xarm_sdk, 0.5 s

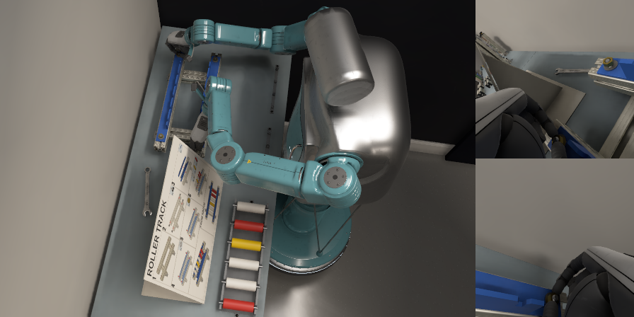R 523 -381 858, 0 0 -100, 83 -56 0, 5, tips 18 32 105, 19 60 108, 6 44 64. L 423 -34 860, -1 0 -100, -38 -92 1, 2, tips 18 -33 106, 18 -58 107, 7 -43 74. Base. Camera 338 710 2365, -2 -42 -91, -100 -4 4
right.set_servo_cartesian([522.8, -381.0, 857.6, -179.9, 0.2, 55.9])
right.set_gripper_position(43)
right.move_thumb(17.6, 32.0, 105.4)
right.move_index(18.5, 59.8, 107.5)
right.move_middle(6.4, 43.9, 63.7)
left.set_servo_cartesian([423.0, -34.4, 859.9, 179.7, 0.2, -22.4])
left.set_gripper_position(20)
left.move_thumb(17.8, -33.1, 105.8)
left.move_index(18.5, -57.6, 107.3)
left.move_middle(6.5, -43.1, 73.9)
base.move(0.0, 0.0, 0.0)

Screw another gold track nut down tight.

right.set_servo_cartesian([524.5, -380.0, 857.6, -179.8, 0.1, 119.2])
right.set_gripper_position(76)
right.move_thumb(17.6, 30.5, 106.2)
right.move_index(17.3, 63.6, 107.7)
right.move_middle(6.4, 43.9, 69.7)
left.set_servo_cartesian([426.8, -33.8, 859.0, 179.9, 0.2, -87.3])
left.set_gripper_position(0)
left.move_thumb(18.6, -45.0, 100.8)
left.move_index(20.4, -45.7, 101.2)
left.move_middle(6.6, -43.2, 68.7)
base.move(-0.1, 0.1, 0.0)
